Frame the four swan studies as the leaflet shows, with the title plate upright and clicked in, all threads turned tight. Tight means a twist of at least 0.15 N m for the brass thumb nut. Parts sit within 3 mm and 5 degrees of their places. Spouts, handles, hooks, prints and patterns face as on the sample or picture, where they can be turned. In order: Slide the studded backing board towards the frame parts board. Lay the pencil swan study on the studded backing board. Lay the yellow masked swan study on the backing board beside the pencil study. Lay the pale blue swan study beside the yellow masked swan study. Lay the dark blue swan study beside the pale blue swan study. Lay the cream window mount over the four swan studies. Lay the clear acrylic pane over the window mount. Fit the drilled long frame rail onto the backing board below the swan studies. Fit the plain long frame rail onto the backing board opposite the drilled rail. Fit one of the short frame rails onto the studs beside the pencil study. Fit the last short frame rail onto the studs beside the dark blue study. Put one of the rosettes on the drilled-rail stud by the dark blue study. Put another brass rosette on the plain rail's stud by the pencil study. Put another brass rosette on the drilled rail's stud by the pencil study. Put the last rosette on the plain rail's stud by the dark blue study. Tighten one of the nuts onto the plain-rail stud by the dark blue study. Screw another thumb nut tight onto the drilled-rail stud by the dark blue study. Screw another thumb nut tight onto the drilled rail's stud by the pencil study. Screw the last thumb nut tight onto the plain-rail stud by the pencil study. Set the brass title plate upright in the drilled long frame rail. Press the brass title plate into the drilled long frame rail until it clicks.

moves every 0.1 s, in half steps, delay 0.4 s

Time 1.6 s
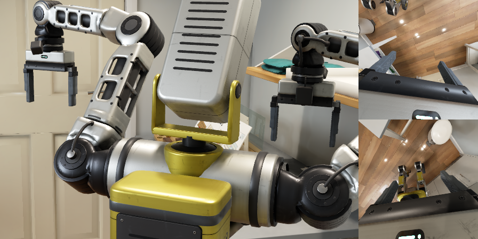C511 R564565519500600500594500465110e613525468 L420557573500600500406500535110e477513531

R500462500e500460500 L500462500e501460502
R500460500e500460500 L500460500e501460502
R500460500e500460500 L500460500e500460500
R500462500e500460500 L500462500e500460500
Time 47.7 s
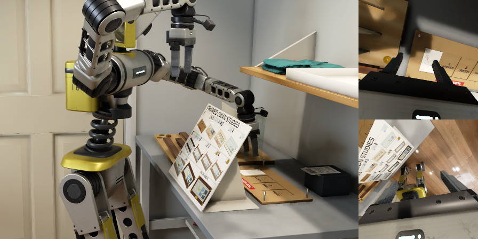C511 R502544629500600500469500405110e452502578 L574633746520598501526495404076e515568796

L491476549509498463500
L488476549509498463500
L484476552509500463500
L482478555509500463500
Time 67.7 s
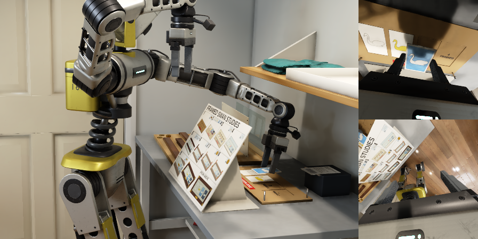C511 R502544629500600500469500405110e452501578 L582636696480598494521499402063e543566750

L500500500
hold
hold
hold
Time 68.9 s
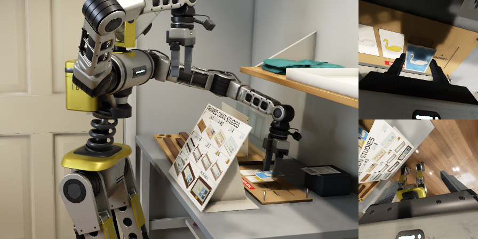C511 R502544629500600500469500405110e452501578 L583639692484599496522500402063e543566745

hold
L500502500
hold
hold
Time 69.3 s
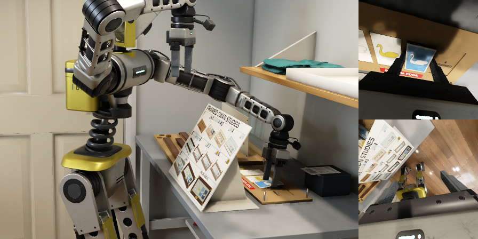C511 R502544629500600500469500405110e452501578 L583647692484599496522500402063e542571742

hold
L500502500500500500510
L500502500500500500509
hold
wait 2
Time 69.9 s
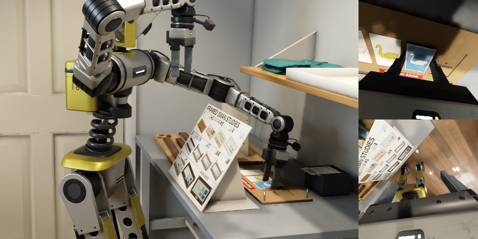C511 R502544629500600500469500405110e452501578 L583647692484599496522500402065e542571742

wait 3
L502478501
L502462508501500498500e506474520
L505468534499502490500
L503486560497504482500
L500498587495504474500
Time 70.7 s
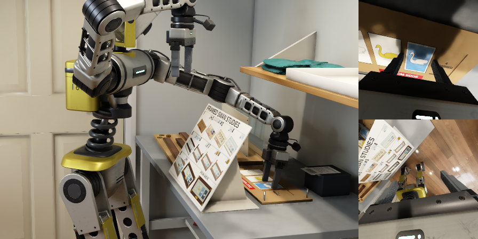C511 R502544629500600500469500405110e452501578 L583648692484599496522500402072e542571742

L498502602496504469503
L493502606498502466500
L489498601499500464500
L485494597500500462500
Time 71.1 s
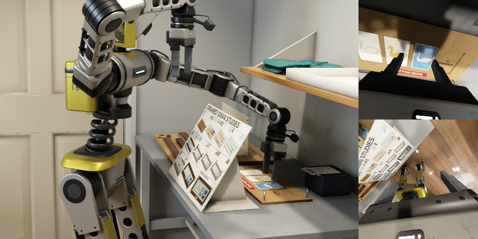C511 R502544629500600500469500405110e452502578 L583642699492600496520498402072e542567753

L482492593503498462500
L480490589504496463500
L476488584506494464500
L474486580508494465500
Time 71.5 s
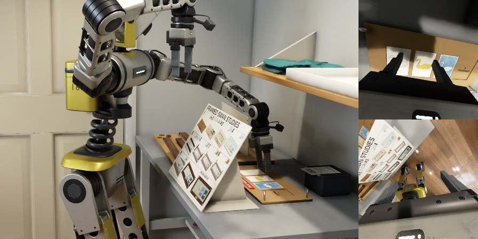C511 R502544629500600500469500405110e452502578 L582642721517598494518491402075e532564779

L473484577509494463500
L471482576510494464500
L470480575510492464500
L466480573512492465500
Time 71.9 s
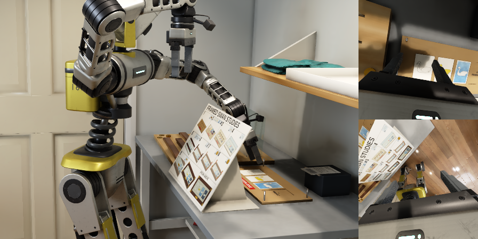C511 R502544629500600500469500405110e452502578 L578639741544590497517488402075e517560797

L464480574513492463500
L462478573513494463500
L459478573515494465500
L454478578517492466500
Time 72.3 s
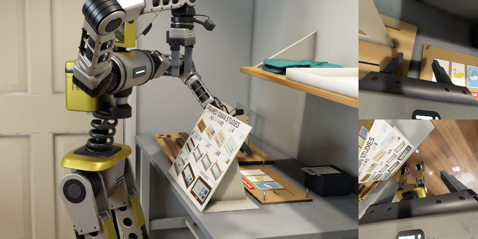C511 R502544629500600500469500405110e452502578 L571636757566575506519490402075e503555806

L452478581517492466500
L449480586516494467500
Re498500499 L447484589515496469500e481490505
L448490595513500475500
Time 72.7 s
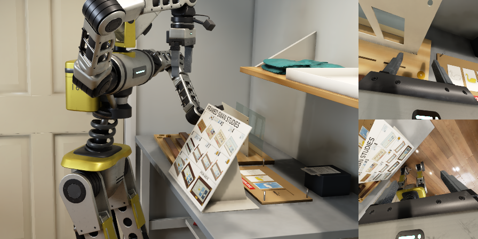C511 R502544629500600500469500405110e452502578 L562631773583554516522495403075e494550810

L453498595510502480500
L456510597507502488500
L465516598503504495500
L475524593498506503500
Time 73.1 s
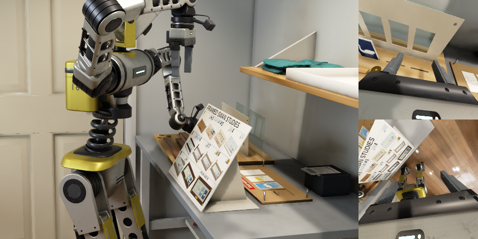C511 R502544629500600500469500405110e452502578 L551627792592530525526500404075e489547811

Re498500499 L483528584495508508500e514506497
L490526562495506508500
L495520542496504507500
L499508521
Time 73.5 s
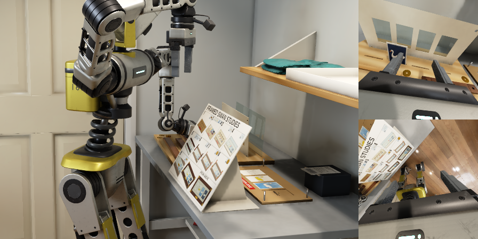C511 R502544629500600500469500405110e452502578 L541628813595519524524503403075e488546811

hold
hold
hold
hold
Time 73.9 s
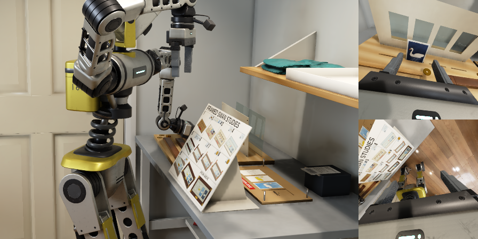C511 R502544629500600500469500405110e452502578 L539633827595525518519500402075e491548811

L513504501
L527508505499500502500
L538510507
L541510506
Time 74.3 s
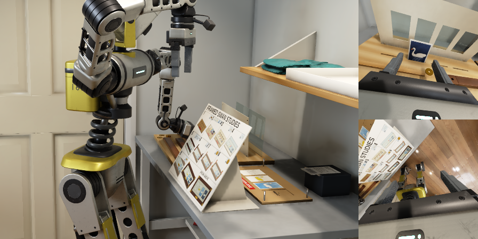C511 R502544629500600500469500405110e452502578 L539634828595526518519500402075e491548811

L535510505
L526508504
hold
L503500502
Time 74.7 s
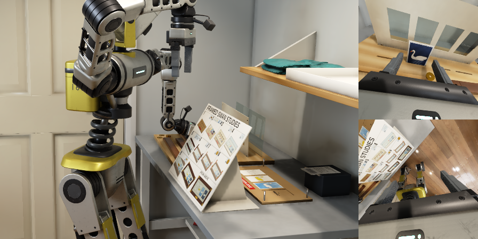C511 R502544629500600500469500405110e452502578 L545635829595526518519500402075e491549810

hold
L500498500500500500484
hold
hold
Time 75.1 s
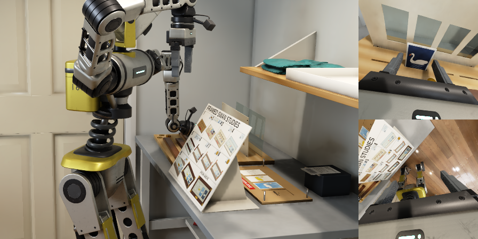C511 R502544629500600500469500405110e452502578 L549637830595527518519500402075e493551810

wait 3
L500484500
L498466499
L490454496
L481452493501500498500
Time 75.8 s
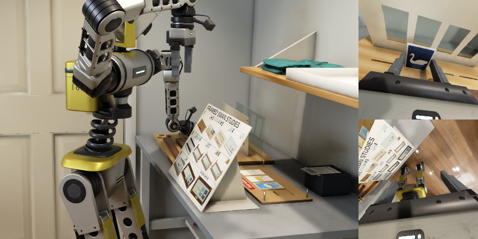C511 R502544629500600500469500405110e452502578 L549637830595527518519500402063e493551810

L470456479501500494500
L468464461501500487500
L482474435502500478500
L501484411500500474500
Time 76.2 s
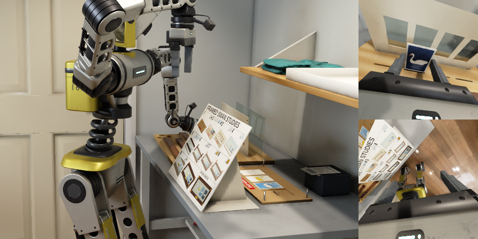C511 R502544629500600500469500405110e452502578 L548630830595527518519500402063e489545811

L516494399497500482500
L526500398494500494500
L532506407490502505500
L533510417490502513500
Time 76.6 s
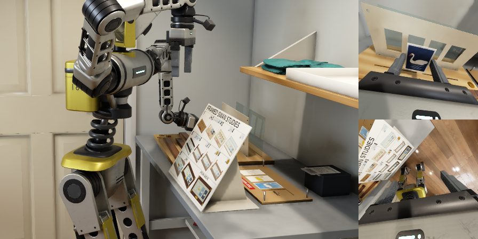C511 R502544629500600500469500405110e452502578 L543622821597517519519499402063e487541811

L527508437492502514500
L518506459494502510500
L509504482496502507500
hold
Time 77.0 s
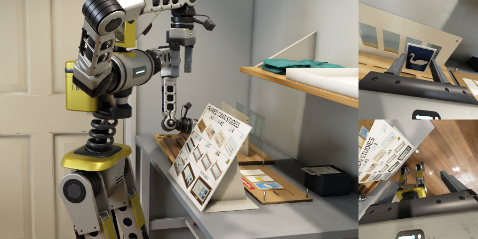C511 R502544629500600500469500405110e452501578 L548622800597512519519494402063e490546811

L500500500
hold
B500500499
B503500490
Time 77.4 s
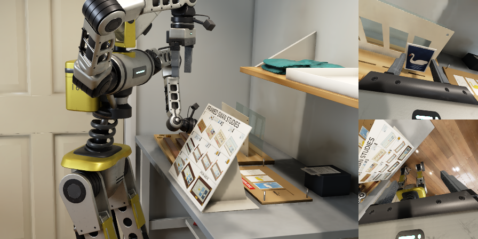C511 R502544629500600500469500405110e452501578 L552623790596521517519491402063e491547811

B508500477
L503500499 B511500470
B508500477
hold
hold
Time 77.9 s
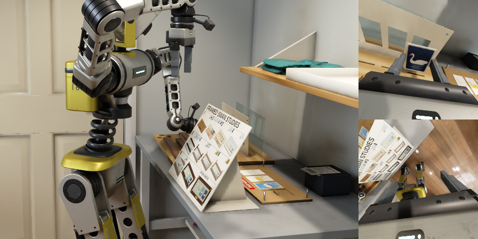C511 R501544628500600500468500405110e452502577 L553623789597521515518491402063e492547810

hold
L500500500
hold
hold
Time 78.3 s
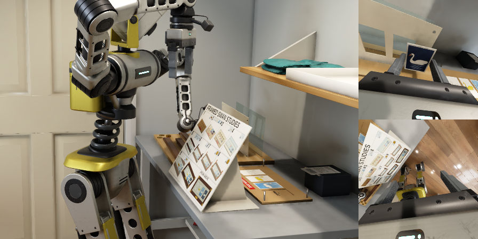C511 R501544623500600500462500408110e447502576 L563624780597521509511491401063e503547805

L507504483496500507500
L516508465494502515500
L525512448492502523500
L528516438491502529500
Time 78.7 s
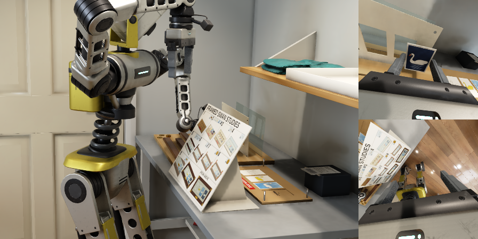C511 R501544624500600500462500407110e447502576 L562623781597521509512491401063e502547806

L531516433489504533500
L530516434489506535500
L529516436489506535500
L527516440491506534500
